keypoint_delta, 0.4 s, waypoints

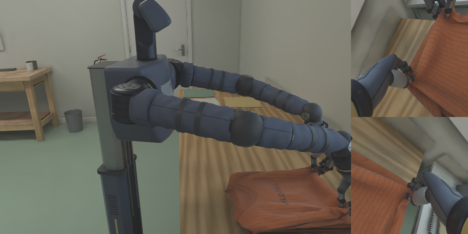R 493 580 736, -28 96 4, 95 29 -12, 4, tips 15 42 123, 21 60 125, 4 61 125, -12 56 122, -27 58 109. L 506 580 949, -25 96 15, -81 -29 50, 2, tips 20 -41 123, 21 -59 126, 4 -57 125, -12 -52 122, -27 -53 110. Base. Camera 1490, -2 34 94, 100 4 0

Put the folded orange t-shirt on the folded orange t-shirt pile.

R509504501508503499500499500t503517493i499488495m500495499r500499500l500500500 L509505501507502497500499502t498481492i499514495m500506497r500500500l500500500 B500500500
